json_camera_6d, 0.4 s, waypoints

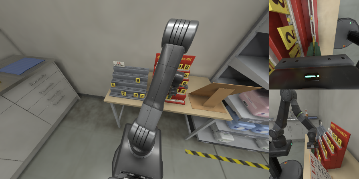R 313 63 808, 0 69 73, -17 72 -67, 4. Base. Camera 702, 0 -69 -73
{"arm": {"position": [0.313, 0.063, 0.808], "rotation": [0.985, 0.126, -0.119, -0.173, 0.717, -0.675], "gripper": 0.004}, "base": [0.000, 0.000, 0.000]}

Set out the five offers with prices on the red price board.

{"arm": {"position": [0.312, 0.064, 0.809], "rotation": [0.985, 0.126, -0.118, -0.173, 0.717, -0.676], "gripper": 0.018}, "base": [0.000, 0.000, 0.000]}
